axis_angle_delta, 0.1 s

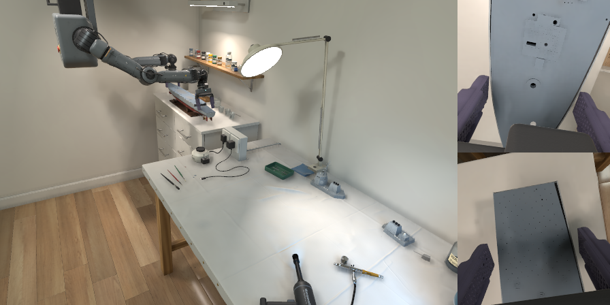R 678 -338 918, 0 -37 -93, -100 -1 0, 91. L 679 267 928, 0 0 -100, -100 0 0, 94. Base. Camera -152 -1976 1496, 48 76 -44, 86 -51 5

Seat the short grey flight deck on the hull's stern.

right position: 0.0 0.0 0.6; gripper: 9.4
left position: 0.0 0.0 0.5; rotation: -0.08 -0.99 0.13 0.1
